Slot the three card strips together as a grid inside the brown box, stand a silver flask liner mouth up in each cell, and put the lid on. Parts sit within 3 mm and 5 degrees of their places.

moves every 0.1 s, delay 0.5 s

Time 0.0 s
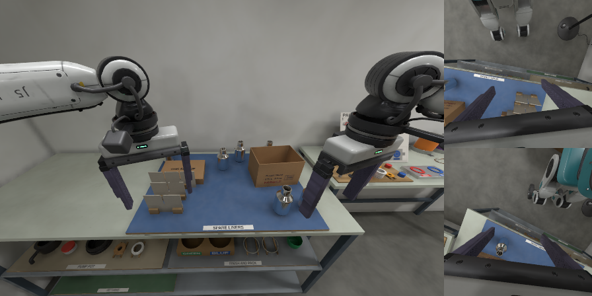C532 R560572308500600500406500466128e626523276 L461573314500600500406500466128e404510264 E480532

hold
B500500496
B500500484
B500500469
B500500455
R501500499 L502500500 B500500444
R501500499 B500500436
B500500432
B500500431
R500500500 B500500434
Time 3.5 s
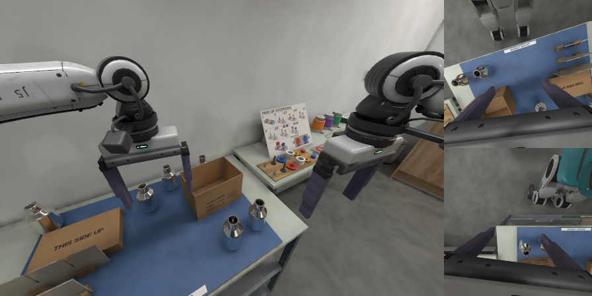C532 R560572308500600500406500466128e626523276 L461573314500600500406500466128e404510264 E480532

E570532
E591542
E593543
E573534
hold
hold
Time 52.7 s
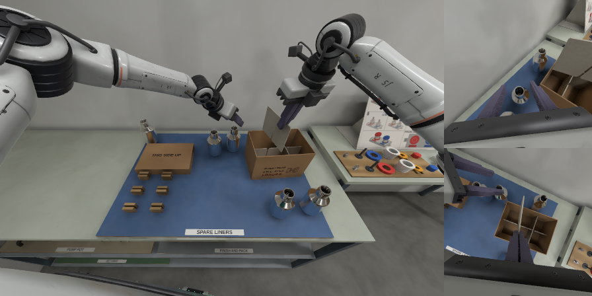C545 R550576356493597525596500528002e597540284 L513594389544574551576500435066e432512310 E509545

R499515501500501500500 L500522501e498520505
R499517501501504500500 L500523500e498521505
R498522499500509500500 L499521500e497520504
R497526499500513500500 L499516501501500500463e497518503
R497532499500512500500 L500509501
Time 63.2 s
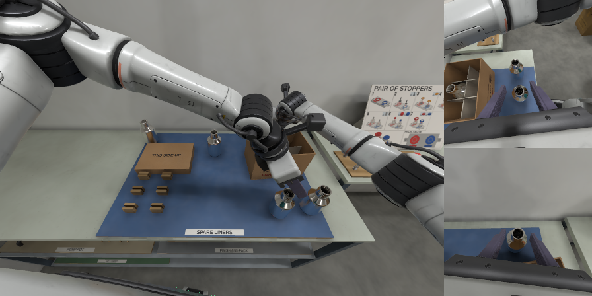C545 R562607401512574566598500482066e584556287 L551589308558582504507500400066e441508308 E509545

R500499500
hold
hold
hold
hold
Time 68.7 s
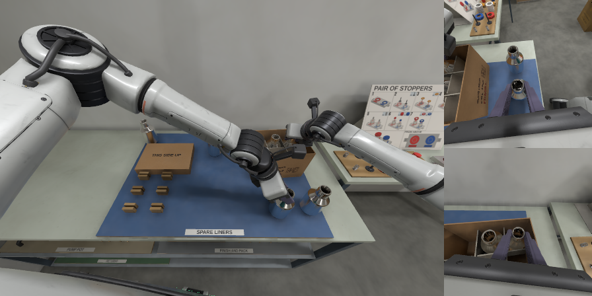C545 R575606374513574566598500481035e610561269 L550607308557582504507500400035e445517311 E509545

hold
L500493501
L500480504e496487497
R500492500 L502467512
R500480499 L504459522
R502466499500499500500 L505455528
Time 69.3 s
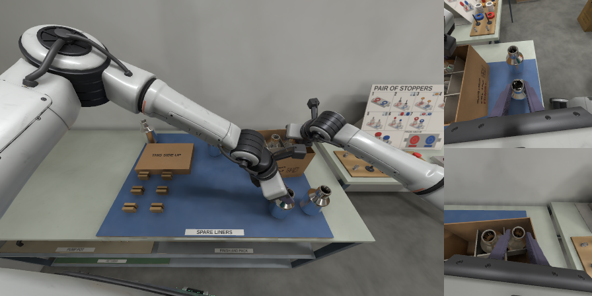C545 R575606374513574566598500481042e610561269 L550607308557582504507500400035e445517311 E509545

R506455499499497500500 L506455531
R514460496498493500524 L506455531
R524478491498486500500 L506455531
R532494489497482499500 L507457534
R534503489497482499500 L508462538
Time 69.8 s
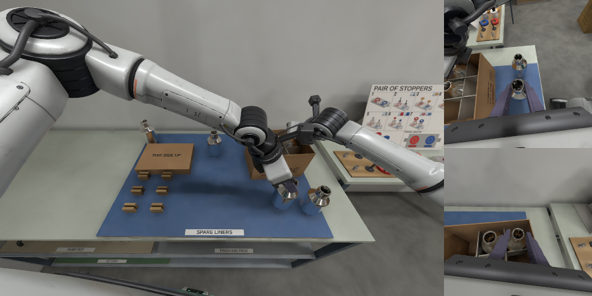C545 R575602374512574566598500481042e610559269 L551595313557582504507500400035e442512310 E509545

R529507490498484500500 L508472544
R522506492498487500500 L509485550
R514504495499492500500 L508499544
L505512529
L502514514
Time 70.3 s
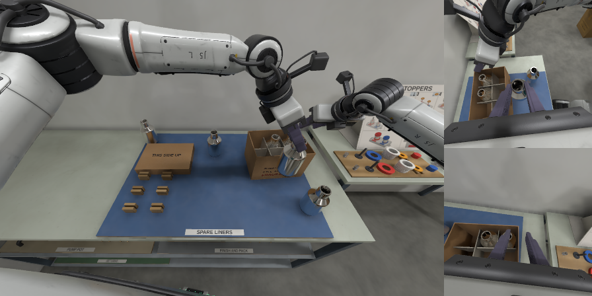C545 R585587371501576565600499501042e619551262 L554570331557582504507499400035e443511310 E509545

L500508506
R500500500
hold
hold
L499507501
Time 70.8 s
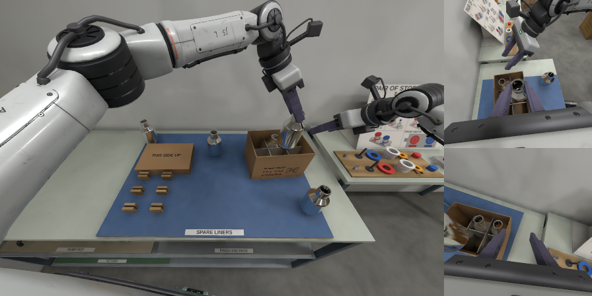C545 R595589367488578562598499520066e624551254 L558564352557582503507499400035e457517309 E509545

L498516503
L498522503
L499524500
L500524497
L500522497
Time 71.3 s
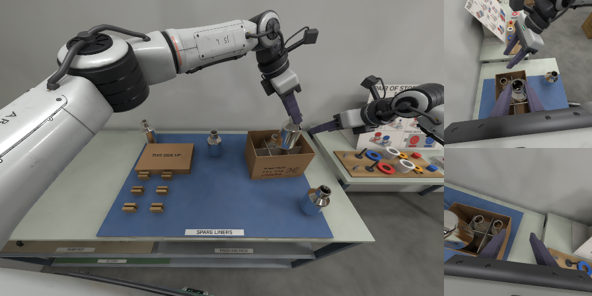C545 R595589367488578562598499520066e624551255 L558567354557582504507500400035e458518309 E509545

L500523498
L500525499
L500532500
L500538501
L500540500
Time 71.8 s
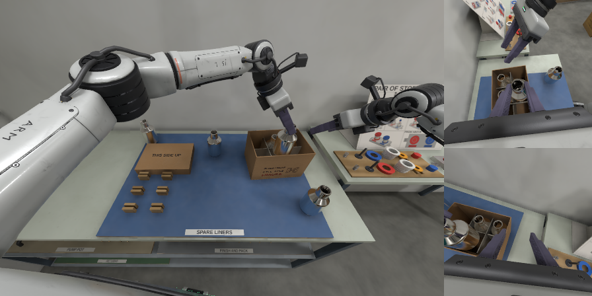C545 R595589367488578562598499520066e624551255 L558579354557582504507500400035e456524311 E509545

L500536500
L500524500
L500513500
L499506500
hold
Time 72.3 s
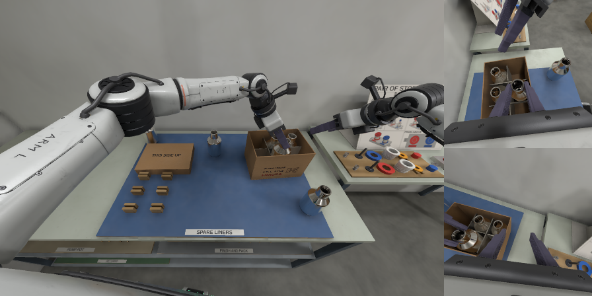C545 R595589367488578562598499520066e624551255 L558597354557582504507500400035e456533311 E509545

R500500500
hold
L500501500500500501510
L500501500500500501507
hold
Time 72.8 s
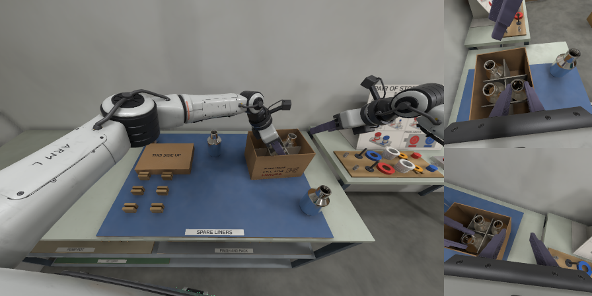C545 R595589367488578562598499520066e624551255 L558607354557582504507500400035e457539311 E509545

hold
hold
hold
L501497500
L500486500e500489501
R498500500 L498474501e497482501
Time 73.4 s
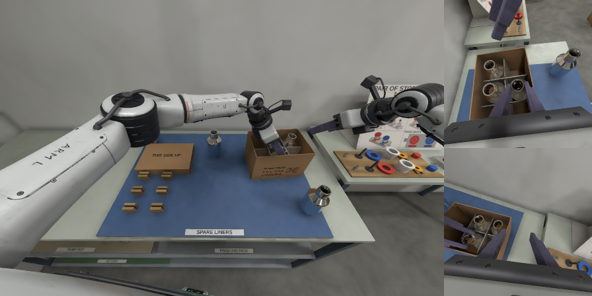C545 R595589367488578562598499520066e624551255 L558607354557582504507500400035e457539311 E509545

R487500502499498499500 L488465504500496500500
R473500504499497499500 L476463508499492500524
R460501506499496500500 L461476514499489501500
R451502507499495500500 L451491516498487501500
R447502507499494500500 L448499518498485501500
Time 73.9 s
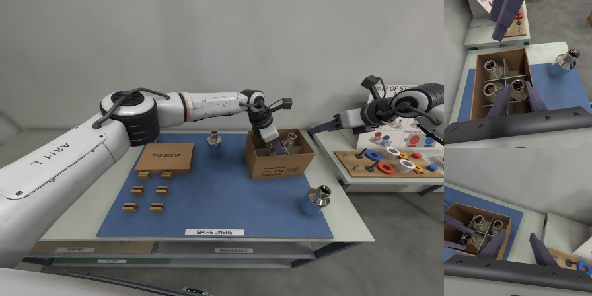C545 R595589367488578562598499520066e624551255 L558604354557582504507500400042e457537311 E509545

R446501507499494500500 L448500519498484501500
R446501507499494500500 L448500518498485502500
R446501508500494500500 L447499518498485502500e467487493
R447501508500494500500 L447500517498484502500e468487491
R447501507499494500500 L447500517499484501500e470490491
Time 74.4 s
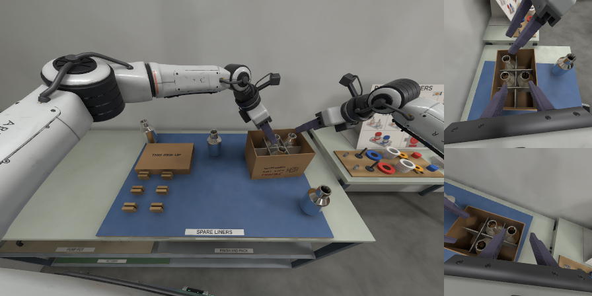C545 R579589370485579559597499526066e619552262 L542590359554583512523499403066e441525313 E509545

R447501507499494500500 L447500518499485501500
R447501507499495500500 L447500518498485502500
R447502507499495500500 L447500517498485502500
R447501508500494500500 L447500517499485502500
R447500508500494500500 L446500517499484502500
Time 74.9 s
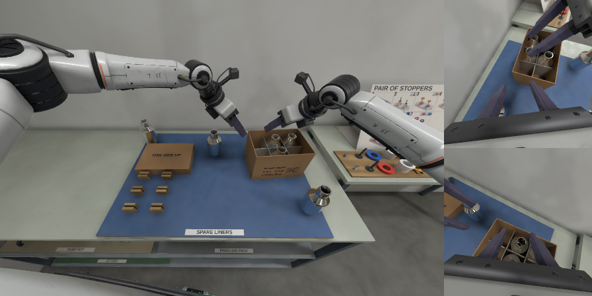C545 R549590374478580556593499537066e606553276 L512590370547585525552497415066e421519310 E509545

R447501507500494500500 L446500517498484501500e483496490
R447501507499494500500 L447499518498485501500
R450502507499495500500 L447500517498484502500
R463506505500496500500 L446500517499484502500
R479510503 L447499517499485502500
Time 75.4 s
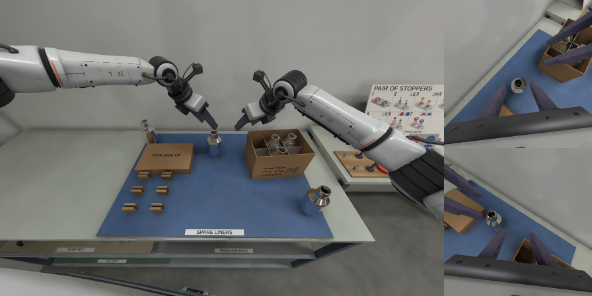C545 R519591378473581552588500547066e586552288 L483590379536586536574497433066e406516304 E509545

R492508501 L447499516499485502500
L447500516499484502500
R500500500 L446500516498484502500e499501499
R500500500500499500500 L446500516498484501500e502502502
L447499516499485501500e503503503
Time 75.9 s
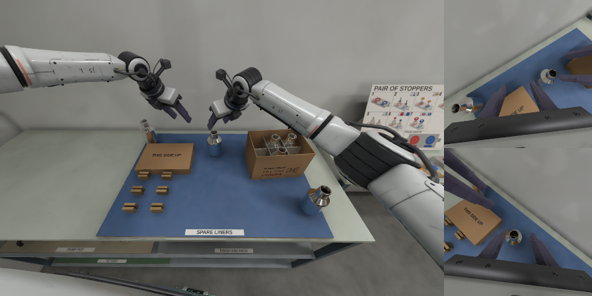C545 R492593382468582547583500556066e563548294 L453590389522588542591497459066e398516299 E509545

R500499500500500500500 L449500515499485502500
L459500512499488502500
R501500500 L471500509500492501500
L485499505500495501500
hold
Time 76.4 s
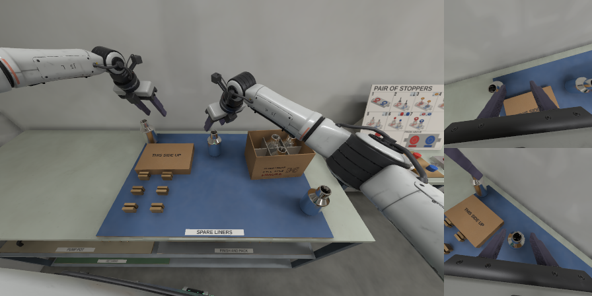C545 R490595382468582547582500557066e561549294 L423589398507590543599498488066e395518298 E509545

hold
hold
R499508500
R500516501
R500522501
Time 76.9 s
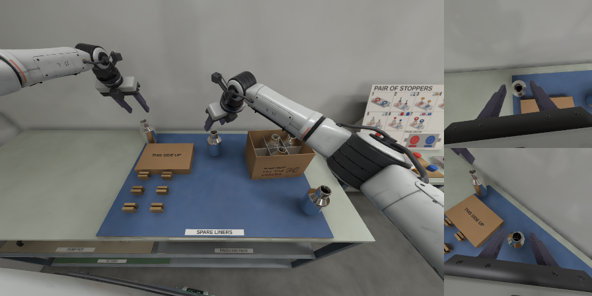C545 R490595382468582547582500557066e561549294 L403589403497591542600499507066e398520301 E509545

R499523500
R499520500
R500516500
R500509500
hold
